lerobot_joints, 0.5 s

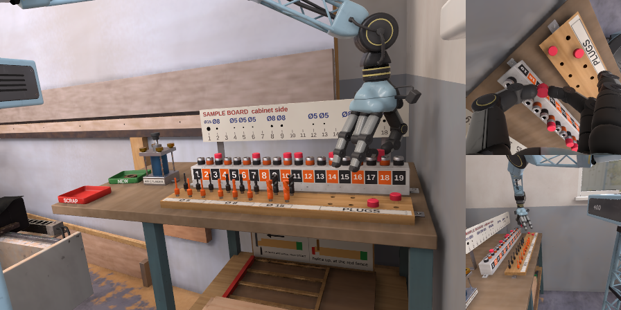R joints 42 75 -46 65 55 59 145, 431 -774 114, 2 -3 -100, -54 84 -3, 17, tips 0 -23 157, 30 108 170, 0 17 159, -30 104 172. Torso joints 677. Base. Camera -398 -556 311, 97 16 -20, 14 -98 -10
{"j1.pos": 42.3, "j2.pos": 75.1, "j3.pos": -46.4, "j4.pos": 65.0, "j5.pos": 54.8, "j6.pos": 58.8, "j7.pos": 145.1, "grip.pos": 11, "thumb_x.pos": 0.0, "thumb_y.pos": -22.7, "thumb_z.pos": 157.2, "index_x.pos": 30.3, "index_y.pos": 107.8, "index_z.pos": 170.2, "middle_x.pos": 0.0, "middle_y.pos": 17.1, "middle_z.pos": 159.1, "ring_x.pos": -30.3, "ring_y.pos": 103.9, "ring_z.pos": 172.0, "t1.pos": 676.9, "forward.pos": 0.0, "left.pos": 0.0, "turn_left.pos": 0.0}

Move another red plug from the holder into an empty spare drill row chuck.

{"j1.pos": 40.4, "j2.pos": 77.7, "j3.pos": -47.6, "j4.pos": 57.3, "j5.pos": 54.2, "j6.pos": 62.5, "j7.pos": 150.7, "grip.pos": 1, "thumb_x.pos": 0.0, "thumb_y.pos": -8.6, "thumb_z.pos": 149.9, "index_x.pos": 30.3, "index_y.pos": 99.7, "index_z.pos": 174.8, "middle_x.pos": 0.0, "middle_y.pos": -6.1, "middle_z.pos": 146.4, "ring_x.pos": -30.3, "ring_y.pos": 94.6, "ring_z.pos": 176.2, "t1.pos": 677.0, "forward.pos": 0.0, "left.pos": 0.0, "turn_left.pos": 0.0}
